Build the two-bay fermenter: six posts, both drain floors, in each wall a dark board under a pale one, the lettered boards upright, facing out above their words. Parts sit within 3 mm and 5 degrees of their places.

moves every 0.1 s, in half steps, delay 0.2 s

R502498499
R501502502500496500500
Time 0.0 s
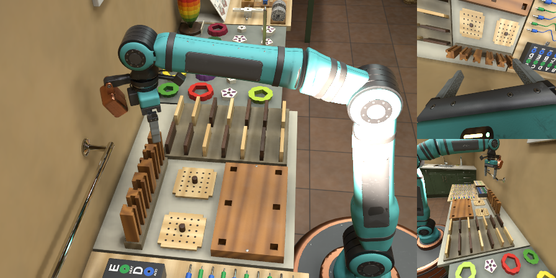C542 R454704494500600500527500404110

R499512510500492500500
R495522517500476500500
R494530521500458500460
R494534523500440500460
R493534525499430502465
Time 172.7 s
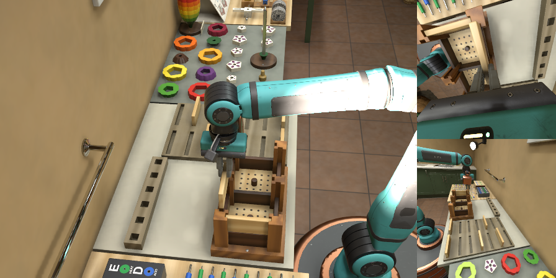C542 R500733478500600500401500514011

hold
R504502501
R504508501
R504512501
R502514501
R502516501
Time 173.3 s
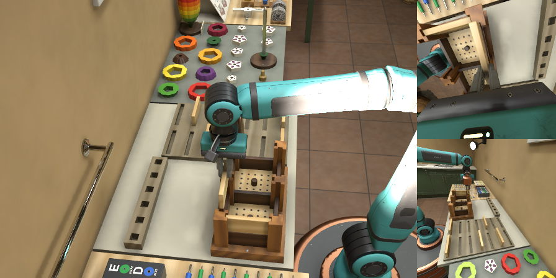C542 R500734478500600500401500514011

R502520501
R502530499
R502538499
R502542501
R502540501
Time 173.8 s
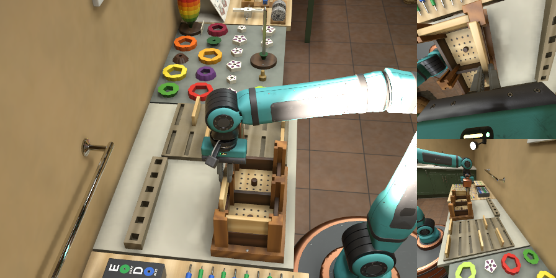C542 R500739478500600500401500514011

R502536501
R502530501
R502522501
R502514501
R502506501
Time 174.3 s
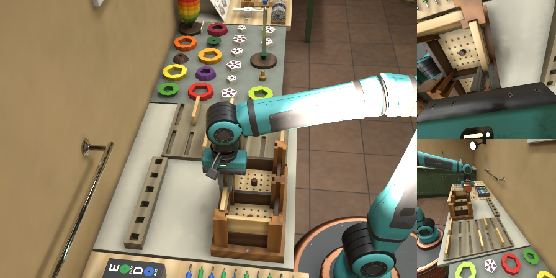C542 R500749478500600500401500514011

hold
hold
R502500501500500500523
hold
hold
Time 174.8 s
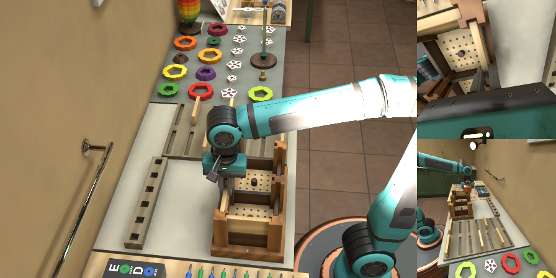C542 R500751478500600500401500514013

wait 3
R502484499
R502466501
R499444510
R497434526
R492444562
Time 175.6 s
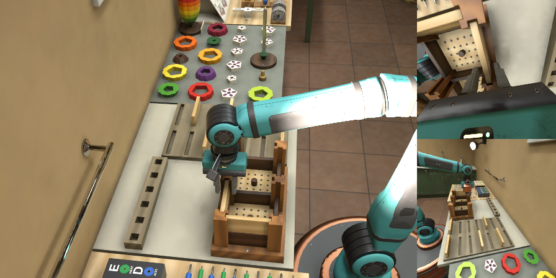C542 R500748478500600500401500514034

R487460598
R482480625
R479492637
R479498643
R479502645
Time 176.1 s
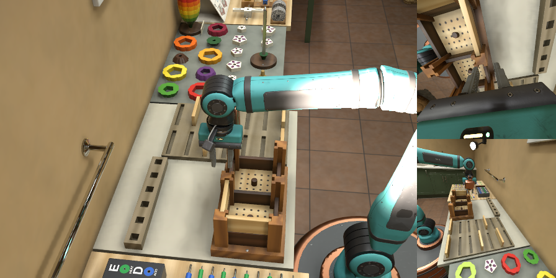C542 R498737494500600500401500514034

R481508646
R481516646
R479522643
R480532641
R481548636
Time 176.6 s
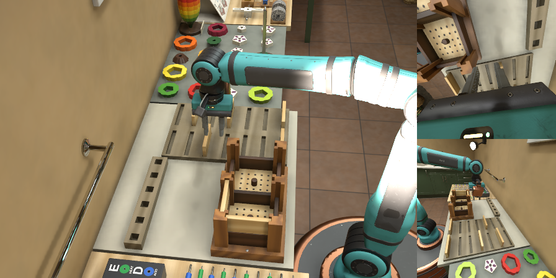C542 R492739528500600499401500514034

R484564624
R487580598
R490588570
R496576538
R500554516
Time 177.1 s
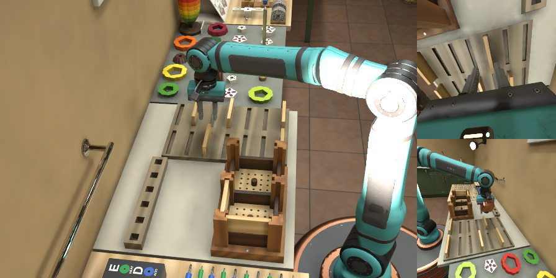C542 R488751559500600499401500514034

R501526504
hold
hold
hold
hold
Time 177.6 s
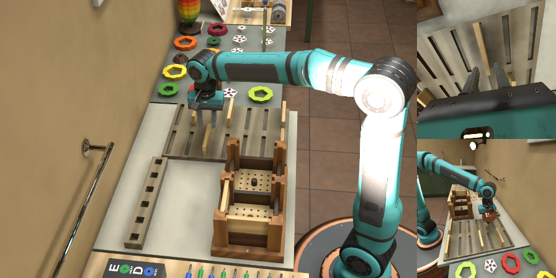C542 R487763564500600500401500514034

hold
R503498497
hold
R503496497
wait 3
R502506499
R502516499
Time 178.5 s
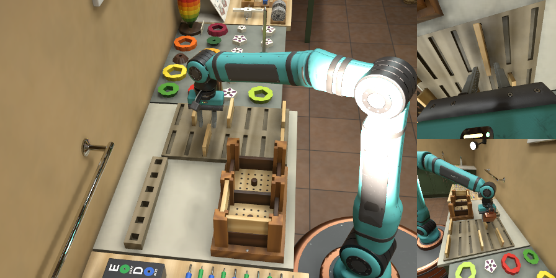C542 R487763564500600500401500514034

R502530499
R502538499
R502532499
R502520499
hold
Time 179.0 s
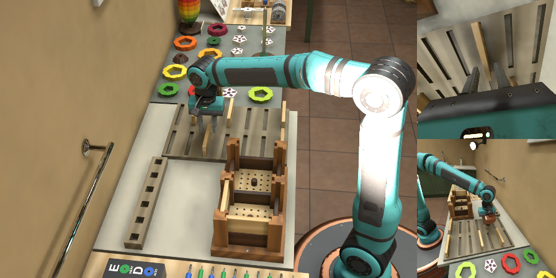C542 R487770564500600500401500514034

hold
hold
R502498501500500500466
hold
hold
hold
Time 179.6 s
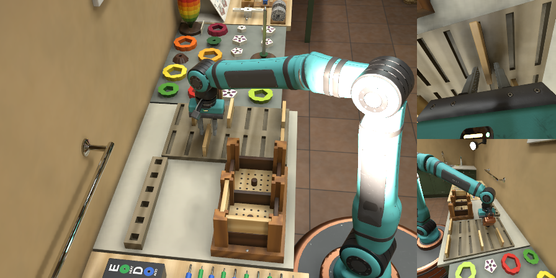C542 R487771564500600500401500514025

hold
hold
R501480496
R502456494
R499418487500496500500
R498388477500488500500
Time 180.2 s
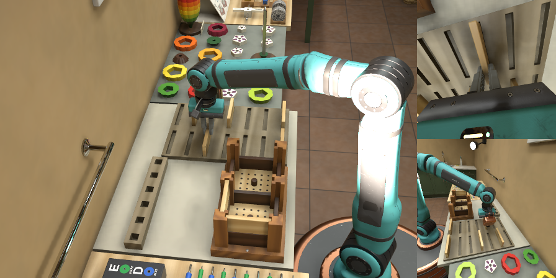C542 R487770564500600500401500514011

R495372457500472500500
R493376438500454500500
R493392417499440502500
R495412401499432502500
R500434388498428499500
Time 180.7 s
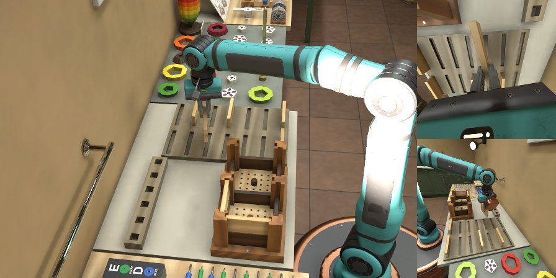C542 R485744555500600501400500492011

R508450382498426499500
R518468376498426499500
R528482375498426501500
R540492376498428501500
R550498379498428499500
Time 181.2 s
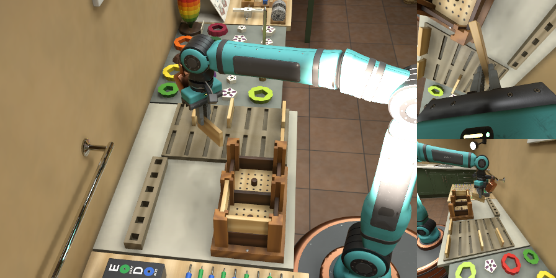C542 R486731528500600501422501437011

R562500382498428499500
R571500386498430499500
R582502393498442499500
R585504402498458499500
R572506428498476499500
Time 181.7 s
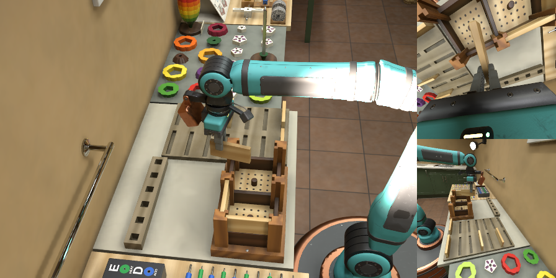C542 R499731500500600501470501405011

R551508453498488501500
R526510478
R511508490500500500500
R502504499
hold
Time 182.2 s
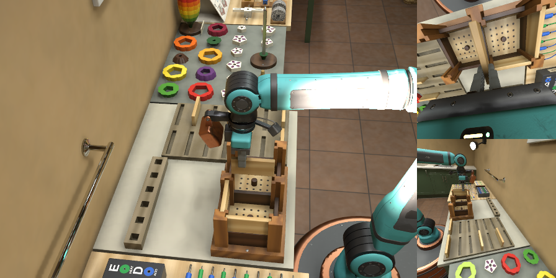C542 R512733487500600500486500401011

hold
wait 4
R501498502
hold
hold
hold
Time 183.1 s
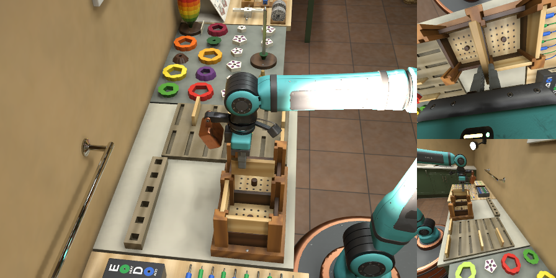C542 R512733487500600500486500401011

R504504501
R504508501
R502514501
R502516501
R502518501
R502520501
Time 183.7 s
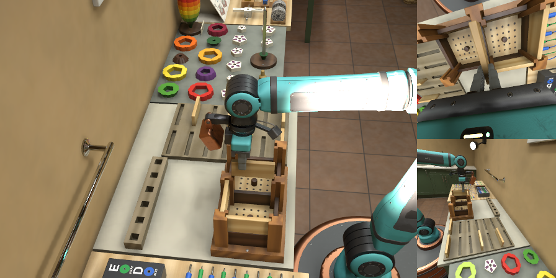C542 R512735487500600500485500401011

R502528501
R502536501
R502540501
R502540501
R502538501
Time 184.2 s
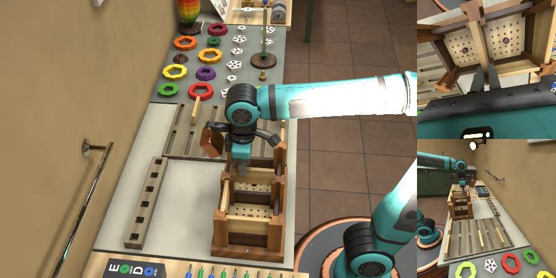C542 R512742487500600500485500401011

R502532501
R502522501
R502514501
hold
hold
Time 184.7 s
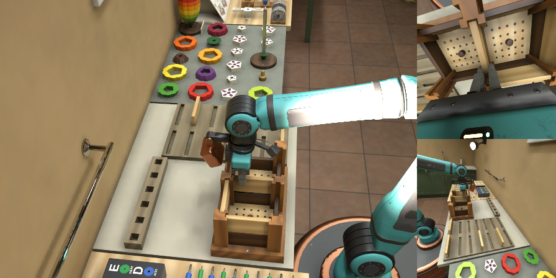C542 R512750487500600500485500401011

hold
R502500501500500500523
hold
hold
hold
hold
